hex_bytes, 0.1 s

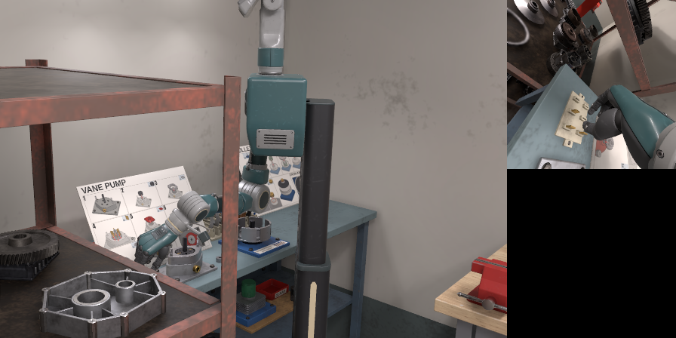R -281 643 1462, -28 93 23, -76 -7 -65, 6, tips 15 32 125, 15 62 125, 7 44 74, -10 40 65, -21 39 60. Base. Camera 706, 1 23 97, 100 -3 0

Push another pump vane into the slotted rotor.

83F83981E7E87F97CCEF9800800800800800800800800800800800800800800800800800800
